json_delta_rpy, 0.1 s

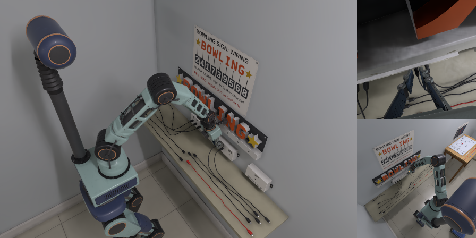R 580 -94 103, 35 -1 -93, -1 -100 0, 22. Base. Camera -145 -784 1205, 41 60 -68, 83 -56 1

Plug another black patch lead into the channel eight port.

{"arm": {"position": {"x": -3.6, "y": -0.5, "z": 10.4}, "rotation": {"roll": -0.1, "pitch": 0.2, "yaw": 1.0}}}
